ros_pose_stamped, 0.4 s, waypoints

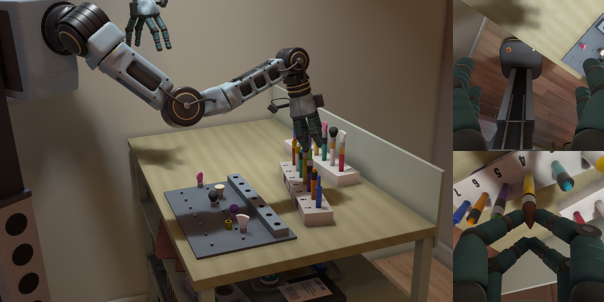R 478 -578 154, 9 -22 -97, 93 36 0, 7, tips 18 -10 130, 19 13 130, -19 6 130, -19 -4 130. L 404 -68 390, 0 0 -100, 0 -100 0, 112, tips 19 66 131, 19 -66 131, -19 -66 131, -19 66 131. Base. Camera -635 -1209 610, 72 60 -35, 62 -78 -5
right_pose: {position: {x: 0.4780, y: -0.5780, z: 0.1543}, orientation: {x: 0.561, y: 0.819, z: -0.068, w: 0.100}}
right_gripper: {position: 0.0067}
right_thumb: {thumb_x: 0.0180, thumb_y: -0.0101, thumb_z: 0.1296}
right_index: {index_x: 0.0186, index_y: 0.0128, index_z: 0.1302}
right_middle: {middle_x: -0.0186, middle_y: 0.0056, middle_z: 0.1302}
right_ring: {ring_x: -0.0186, ring_y: -0.0037, ring_z: 0.1302}
left_pose: {position: {x: 0.4045, y: -0.0680, z: 0.3901}, orientation: {x: 1.000, y: 0.000, z: 0.000, w: 0.000}}
left_gripper: {position: 0.1117}
left_thumb: {thumb_x: 0.0186, thumb_y: 0.0661, thumb_z: 0.1310}
left_index: {index_x: 0.0186, index_y: -0.0661, index_z: 0.1311}
left_middle: {middle_x: -0.0186, middle_y: -0.0661, middle_z: 0.1310}
left_ring: {ring_x: -0.0186, ring_y: 0.0661, ring_z: 0.1310}
base: {forward: 0.0000, left: 0.0000, turn_left: 0.000}

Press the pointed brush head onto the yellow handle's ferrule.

right_pose: {position: {x: 0.4787, y: -0.5789, z: 0.1319}, orientation: {x: 0.560, y: 0.819, z: -0.070, w: 0.099}}
right_gripper: {position: 0.0000}
right_thumb: {thumb_x: 0.0190, thumb_y: 0.0149, thumb_z: 0.1146}
right_index: {index_x: 0.0186, index_y: -0.0258, index_z: 0.1025}
right_middle: {middle_x: -0.0186, middle_y: -0.0299, middle_z: 0.1014}
right_ring: {ring_x: -0.0186, ring_y: 0.0318, ring_z: 0.1004}
left_pose: {position: {x: 0.4052, y: -0.0681, z: 0.3899}, orientation: {x: 1.000, y: 0.000, z: -0.001, w: -0.001}}
